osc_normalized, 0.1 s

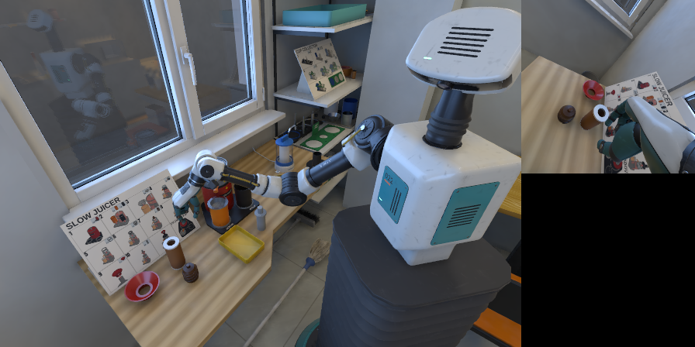R 594 -338 207, 1 0 -100, 93 36 1, 16, tips 15 25 125, 15 68 125, 6 44 74, -10 40 66, -22 39 59. Base. Camera 423 413 884, -11 -81 -57, -98 17 -5

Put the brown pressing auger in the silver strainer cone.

[0.024, 0.099, -0.079, 0.000, 0.001, 0.109, 0.68, 0.000, 0.000, 0.000, 0.000, 0.000, 0.000, 0.000, 0.000, 0.000, 0.000, 0.000, 0.000, 0.000, 0.000, 0.000, 0.000, 0.000, 0.000]
